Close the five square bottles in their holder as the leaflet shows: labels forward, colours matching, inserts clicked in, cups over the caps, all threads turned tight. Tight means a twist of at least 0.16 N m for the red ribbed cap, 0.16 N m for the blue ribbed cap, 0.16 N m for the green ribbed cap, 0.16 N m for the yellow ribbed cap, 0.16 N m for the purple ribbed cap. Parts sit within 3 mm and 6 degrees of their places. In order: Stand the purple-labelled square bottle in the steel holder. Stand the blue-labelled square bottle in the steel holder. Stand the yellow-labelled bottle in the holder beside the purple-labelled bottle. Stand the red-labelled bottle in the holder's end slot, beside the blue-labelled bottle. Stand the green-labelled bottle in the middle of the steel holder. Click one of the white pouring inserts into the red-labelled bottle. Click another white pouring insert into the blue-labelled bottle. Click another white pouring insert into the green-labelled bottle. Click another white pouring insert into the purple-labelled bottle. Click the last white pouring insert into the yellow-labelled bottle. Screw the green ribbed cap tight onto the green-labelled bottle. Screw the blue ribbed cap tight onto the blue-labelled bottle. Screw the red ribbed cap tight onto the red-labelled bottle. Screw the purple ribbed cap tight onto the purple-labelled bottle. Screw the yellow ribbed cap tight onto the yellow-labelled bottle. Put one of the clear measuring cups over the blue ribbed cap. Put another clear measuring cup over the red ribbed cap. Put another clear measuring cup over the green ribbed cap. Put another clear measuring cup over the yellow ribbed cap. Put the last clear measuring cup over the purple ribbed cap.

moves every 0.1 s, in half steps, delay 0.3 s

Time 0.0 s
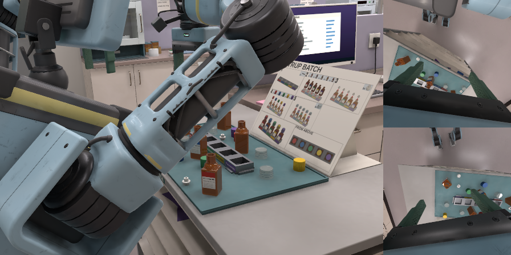C518 R499545451501600499435501576110e523510381 L436536483500600500435500576110e366497510

hold
R500494500e506508507 L500494500
R499480498e515516516 L498482499e493478490
R498464499e517512522 L497466497502500499500e489458482
R498450499501500498500e511500524 L497450497501500498500e488446479
R497446497e504490522 L498444499e490444480
R498448499e498482515 L498448501e491446482
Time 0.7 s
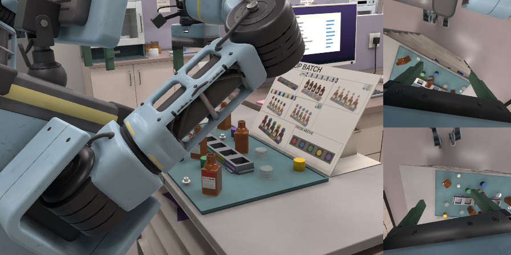C518 R498540451501600500435501576110e525512384 L436532483500600501435499576110e365493507

R500456500e496476509 L500456500502500499500e492448486
R500458500e493472506 L499458498e492448486
R499458498e490468501 L499458498e491448484
R499462498e489466497 L500460500e491450484
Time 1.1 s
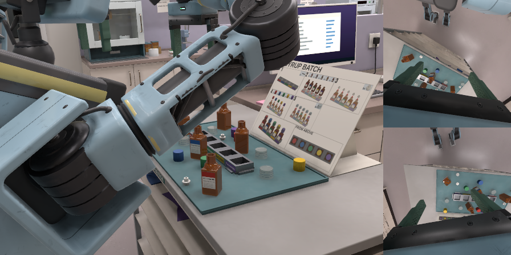C518 R498528451502600500435501576110e525508387 L435521482501600501435500576110e363481503

R500464500e486464496 L501464502e494450485
R503470503e483464492 L503470503e496450485
R505486505e485472492 L505484505499500502500e499456488
R505506505499500502500 L505500505497500503500e505478496
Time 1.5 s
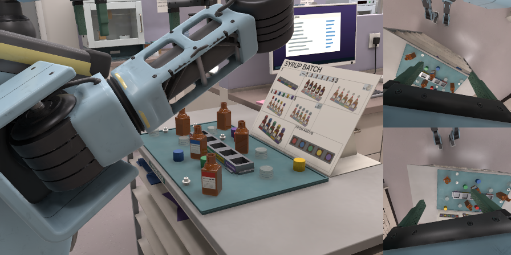C518 R498520451502600500435501576110e522501387 L435512482501600501435499576110e361470500

R505510503 L505506505
hold
hold
hold
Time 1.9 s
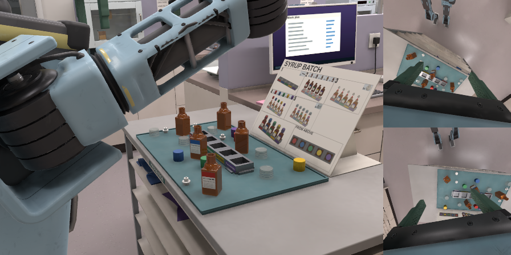C518 R499520451500600499435501576110e521498386 L436511483499600500435500576110e362464499

B500500499
B500501493
B501502483
B501504471
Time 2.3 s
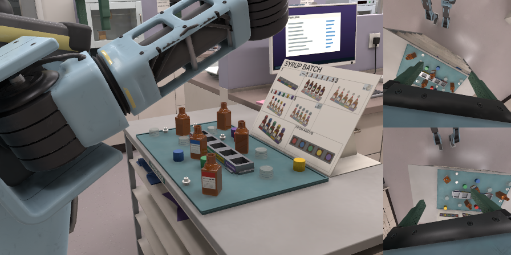C518 R499519451501600500435501576110e521498386 L436510483500600500435500576110e362464499

B502506461
B502507451
B503508442
B503509434
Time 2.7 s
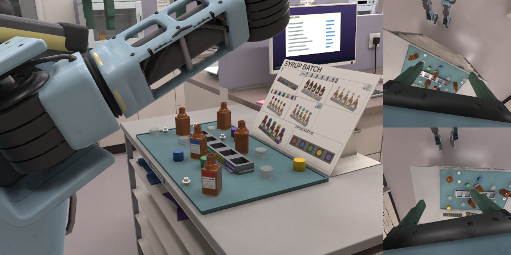C518 R502519445500600500442500581110e519498378 L442510482499600500442500581110e369465503

B504509428
B504510424
B504510422
B504511421
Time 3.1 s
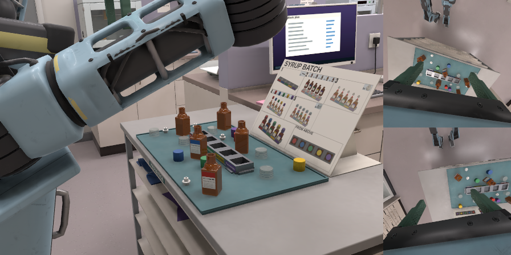C518 R509519430500600500458500591110e512498361 L457510477499600500458500591110e389464512

B504510422
B503510425
B503509430
B503509436
